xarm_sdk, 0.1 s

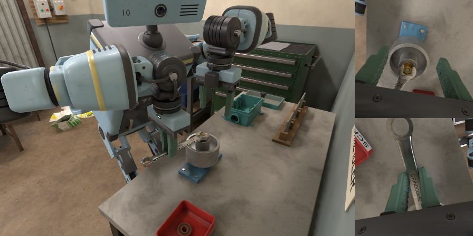R 437 -186 984, 0 1 -100, -100 9 0, 17. L 433 -7 1041, 0 0 -100, 98 19 0, 70. Base. Camera 769 -450 1323, -65 57 -50, 67 75 -1
right.set_servo_cartesian([436.5, -185.9, 983.6, 180.0, 0.5, -94.9])
right.set_gripper_position(128)
left.set_servo_cartesian([433.4, -6.6, 1040.6, -179.8, -0.2, 100.8])
left.set_gripper_position(542)
base.move(0.0, 0.0, 0.0)

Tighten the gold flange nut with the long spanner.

right.set_servo_cartesian([428.5, -183.0, 983.6, 180.0, 0.5, -97.9])
right.set_gripper_position(0)
left.set_servo_cartesian([433.2, -6.0, 1040.8, -179.8, -0.1, 100.8])
base.move(-0.1, 0.1, 0.0)
